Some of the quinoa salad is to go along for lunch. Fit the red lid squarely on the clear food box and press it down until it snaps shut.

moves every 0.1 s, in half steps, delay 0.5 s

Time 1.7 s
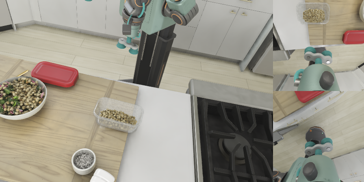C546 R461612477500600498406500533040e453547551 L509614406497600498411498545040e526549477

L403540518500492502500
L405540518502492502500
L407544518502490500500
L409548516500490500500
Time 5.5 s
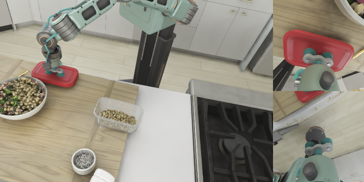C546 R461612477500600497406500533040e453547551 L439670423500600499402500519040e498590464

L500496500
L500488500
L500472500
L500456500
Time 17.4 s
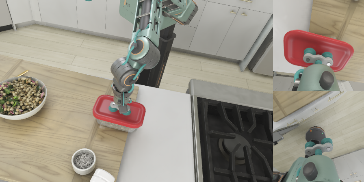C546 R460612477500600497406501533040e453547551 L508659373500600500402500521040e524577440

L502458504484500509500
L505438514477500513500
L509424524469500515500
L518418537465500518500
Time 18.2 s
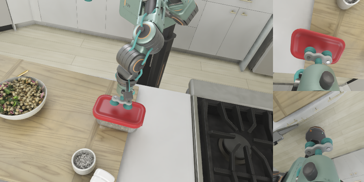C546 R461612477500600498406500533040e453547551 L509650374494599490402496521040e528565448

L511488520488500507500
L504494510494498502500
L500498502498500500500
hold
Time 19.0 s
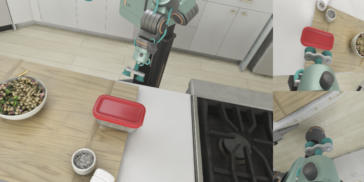C546 R461612477500600498406500533040e453547551 L516630389477586455404487524040e528548479

hold
hold
hold
hold
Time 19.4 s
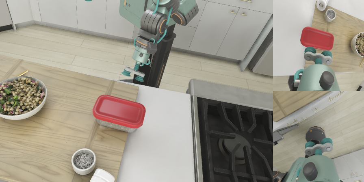C546 R461612477500600498406500533040e453547551 L516630389477586455404486524040e528548479

hold
hold
hold
hold
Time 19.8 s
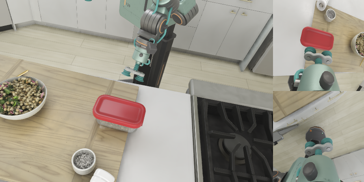C546 R460612477500600498406501533040e453547551 L516630389477586455404487524040e528548479

hold
hold
hold
hold
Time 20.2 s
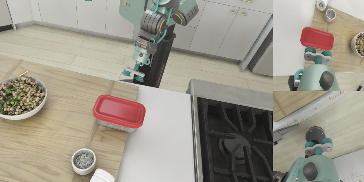C546 R461612477500600498406500533040e453547551 L516630389477586455404487524040e528548479

done
